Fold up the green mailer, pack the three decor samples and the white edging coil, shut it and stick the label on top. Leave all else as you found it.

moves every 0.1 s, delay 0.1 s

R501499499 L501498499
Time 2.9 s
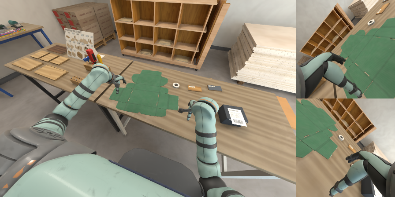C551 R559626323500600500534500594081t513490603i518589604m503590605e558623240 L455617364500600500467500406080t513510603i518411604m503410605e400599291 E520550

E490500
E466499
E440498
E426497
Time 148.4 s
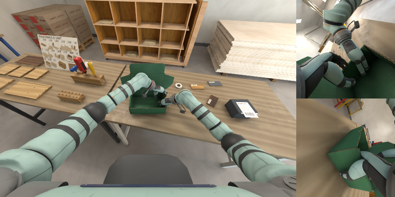C551 R529649352503592540400501504007t511531604i518550605m503552604e588610275 L521632357512599511401513494039t512487605i518432606m504437605e444590300 E500549

R500498501501494501500t500499499i500503500m500503500 L499502501m500480502
R500497501t500499499i500504500m500504500 L499501500i499532489m499479502
R500496500501498501500t500489500i500509501m500509501 L498500499m499478502
Rt501488500i500508500m500507500 Li498521491m499500500
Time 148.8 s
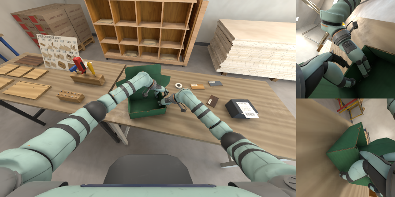C551 R528648351500592540400501499016t511530604i518557605m503560605e588609274 L522632357510599511401511494039t512487605i520448603m504421607e445589300 E500549

R503497500t501490501i499505500m500502500 L494494497500500501500t500502500i496510495m499511499
L489481495500498501500i497504498m500513499
Ri499501500 L480474494498494501500i498500499m500508499
Ri500498500m500498500 L471479492497488500500i500480506
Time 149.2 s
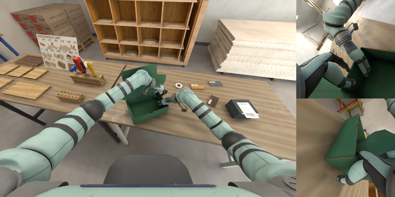C551 R529647351500591541400501498034t512518605i518564605m504565605e589609274 L519627356508599511401509491032t512488605i518458599m503429606e442589300 E500549

R498499499t501500500i500497500m500498500 L464485490496483500500i500477506m500502500
Rm500498500 L461487490495481500500i500481504
Ri500498500m500498500 L461486490495481500500
Rm500497500 L462486490495481500500
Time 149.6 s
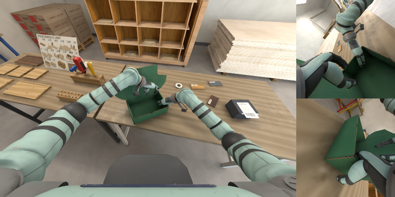C551 R529647351500591541400500498031t513518605i518561605m504563605e589609274 L501619352506600506408508462043t512489605i517434605m504432605e421589296 E500549

Rm500498500 L470489491495485501500
L485494495497492500500
L497498499499498500500
L500499500
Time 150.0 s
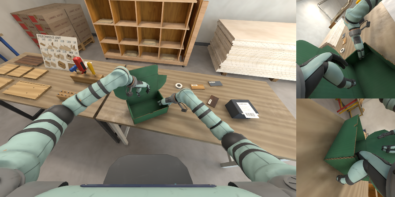C551 R529647351500591541400500498030t513518605i518561605m504561605e589609274 L493617349505600503415506448043t512489605i517433605m504432605e413588294 E500549

hold
hold
hold
R500498498
R500498497
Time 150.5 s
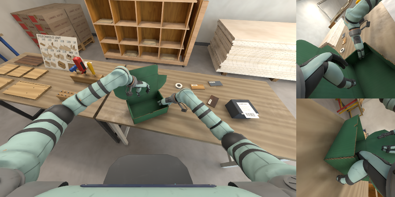C551 R529647351500591541400500498030t513518605i518561605m504561605e589609274 L493617349505600503414505449043t512489605i517433605m504432605e413588294 E500549

hold
hold
hold
R499496500500495500500
R498493500499490500500
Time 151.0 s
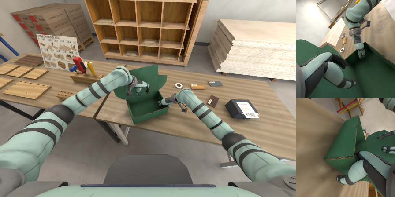C551 R529647350500591541400500498030t513518605i518561605m504561605e590609274 L493617349505600503414505449043t512489605i517433605m504432605e413588294 E500549

R497491499499489500500 L500499499
R497487499499489500500
R499477499499488500500
R500465500499488500500
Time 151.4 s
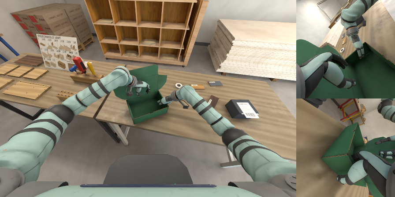C551 R527642351492592539402500480030t513518605i518561605m504561605e590604280 L493617349505600503414505449043t512489605i517433605m504432605e413588294 E500549

R500456500498487500500
R500454499498488499500
R500470499499492499500
hold
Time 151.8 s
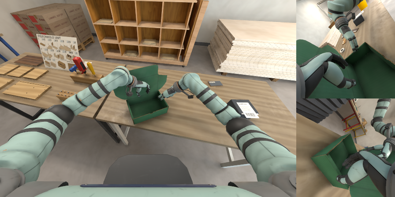C551 R527625351487593535407501463030t513518605i518561605m504561605e593594287 L493617349505600503414505449043t512489605i517433605m504432605e413588294 E500549

R500498499
hold
B500499501
B498495507
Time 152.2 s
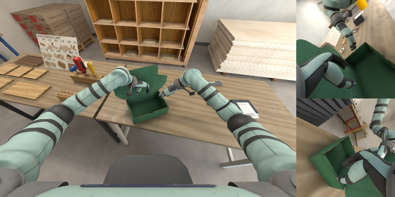C551 R527624351486593534408500462030t513518605i518561605m504561605e593594287 L493617349505600503414505449043t512489605i517433605m504432605e413588294 E500549

B494487519
B490477533
B487467545
B485460555
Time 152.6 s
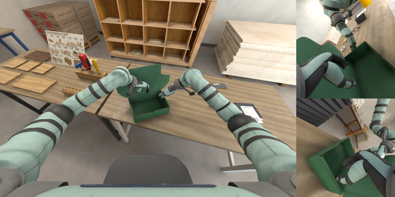C552 R528624350487593534408501462030t513518605i518561605m504561605e595594285 L494617349505600502414506449043t512489605i517433605m504432605e415588295 E500549

B483455564
B482450570
B481448572
B481448572
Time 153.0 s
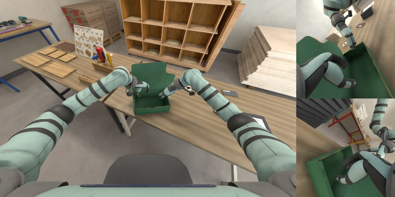C551 R527624351486593534408500462030t513518605i518561605m504561605e592594286 L493617350505600503414505449043t512489605i517433605m504432605e413588298 E500549

B482450570
B483454564
B485460556
B487468546
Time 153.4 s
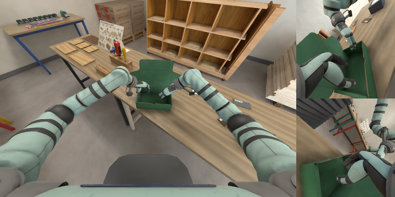C551 R527624351486593534408500462030t513518605i518561605m504561605e591594287 L493617350504600503414505449043t512489605i517433605m504432605e412588298 E500549

B490476534
R496498500500500500500 B494485521
hold
hold
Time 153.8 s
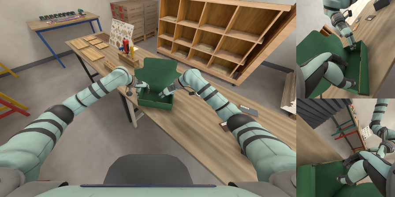C551 R526624351486593534408500462030t513518605i518561605m504561605e591594288 L492617350504600503414505449043t512489605i517433605m504432605e412588295 E500549

hold
hold
hold
hold
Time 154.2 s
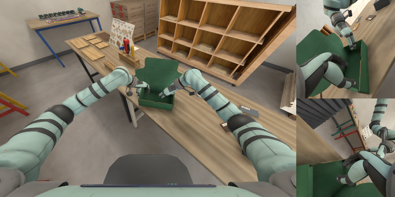C551 R527624351486593534408500462030t513518605i518561605m504561605e594594287 L493617349505600502414505449043t512489605i517433605m504432605e414588294 E500549

hold
hold
hold
R521500497499510501500t500497500i500503500m500503500
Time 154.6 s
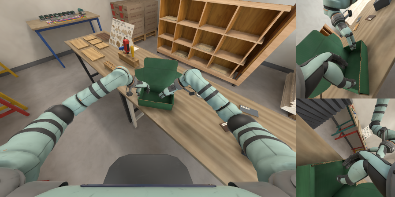C551 R527624351486593534408500462030t513518605i518561605m504561605e593594287 L493617349505600503414505449043t512489605i517433605m504432605e413588294 E500549

R544501495497521503500t500491500i500509500m500509500
R553501493497525504500t500486500i500514500m500514500
R554502493497525504500t500482500i500517500m500517500
R552502494497524504500t500482500i500518500m500518500
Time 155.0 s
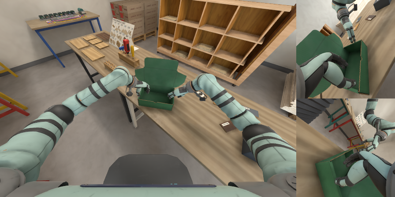C551 R549625349493594534400494496056t513506605i518574606m504574605e607595274 L493617349505600503414505449043t512489605i517433605m504432605e413588294 E500549

R550502496497524504500t500486499e521502469
R550502496497524504500
R550502495497524503500
R551502495497525503500t500499500
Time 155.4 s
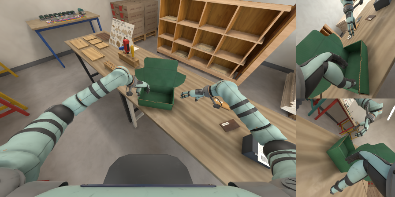C551 R569626347498595531405489529081t513493604i518585606m504586605e615595263 L493617349505600503414505449043t512489605i517433605m504432605e413588294 E500549

R551502494496525503500
R551502494497524503500
R551502495497524503500e508497480
R550501496497524503500
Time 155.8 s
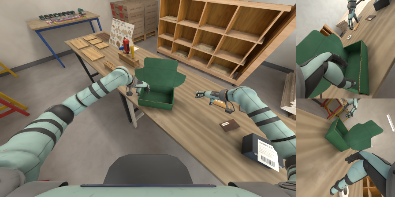C551 R595628345504597525426486566081t512492604i518585606m504586605e622592249 L493617350505600503414505449043t512489605i517433605m504432605e413588294 E500549

R550501496497525504500
R551502495497525503500
R551502495497524503500
R551501495497524503500
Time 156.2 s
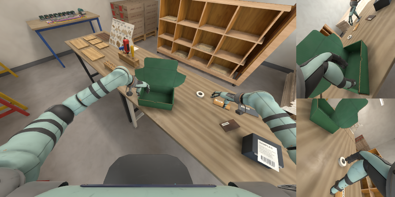C551 R618630343506598518457486589081t512492604i518585606m504586605e625589243 L493617350505600503414505449043t512489605i517433605m504432605e413588294 E500549

R551501495496525503500
R551502495497525503500e501497501
R551502496497524503500
R551501496496524503500
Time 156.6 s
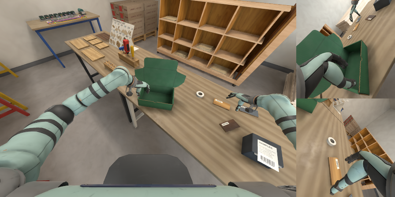C551 R639631341506599511489489599081t512492604i518585606m504586605e626588242 L493617350505600503414505449043t512489605i517433605m504432605e413588294 E500549

R551502495496525503500
R551502495497525502500
R551501495497525502500
R552501496496525503500
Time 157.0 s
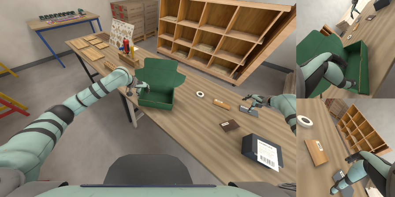C551 R662633339503600504526495596081t512492604i518585606m504586605e627585247 L493617350505600503414505449043t512489605i517433605m504432605e413588294 E500549

R548501496497523503500
R527500497498514501500
R507499499
hold
